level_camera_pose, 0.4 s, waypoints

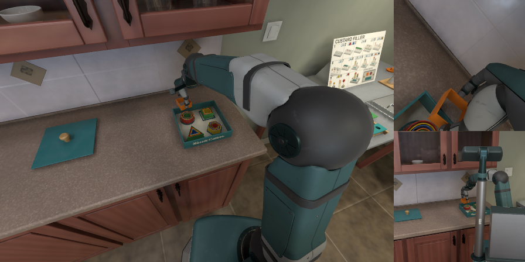R -58 437 543, 3 100 3, -46 -1 89, 32, tips 15 14 125, 15 79 125, 6 43 71. Base. Head 6 50. Camera 1426, 0 76 65, 100 0 0
R485609386503600503454499589032t500500500i500500500m500500500 B500500500 E500500

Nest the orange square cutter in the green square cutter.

R507609382504600502467500594028t500503500i500498500
